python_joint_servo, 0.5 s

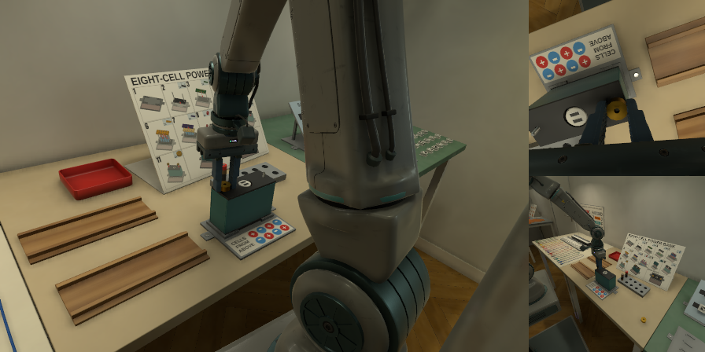R joints -14 16 -26 123 10 43 -13, 448 -67 924, 0 0 -100, 10 99 0, 23. Torso joints 471. Camera -66 250 1282, 68 -55 -48, -58 -81 12
arm.servo_j([-0.236, 0.274, -0.460, 2.152, 0.173, 0.751, -0.233])
arm.gripper.move(0.023)
torso.move(0.471)

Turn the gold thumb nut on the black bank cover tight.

arm.servo_j([-0.446, 0.315, -0.705, 2.154, 0.287, 0.765, 0.767])
arm.gripper.move(0.000)
